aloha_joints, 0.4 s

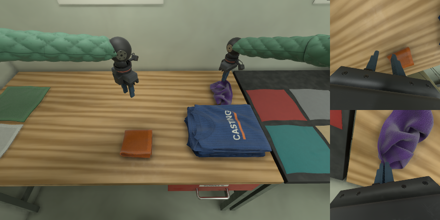R joints 90 39 -114 68 99 -67 -10, 952 -369 873, 0 1 -100, -61 79 1, 3. L joints 96 46 -107 115 88 -77 29, 696 165 992, 0 0 -100, -64 -77 0, 35. Torso joints 740. Base. Head 0 48. Camera 144 0 1496, 66 0 -75, 0 -100 0
[1.681, 0.796, -1.869, 2.004, 1.537, -1.338, 0.508, 0.32, 1.569, 0.677, -1.986, 1.193, 1.734, -1.175, -0.171, 0.02, 0.740, 0.000, 0.000, 0.000, -0.002, 0.839]

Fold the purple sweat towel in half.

[1.681, 0.808, -1.870, 2.006, 1.536, -1.338, 0.503, 0.32, 1.575, 0.683, -1.984, 1.204, 1.732, -1.177, -0.161, 0.00, 0.740, 0.000, 0.000, 0.000, -0.002, 0.839]
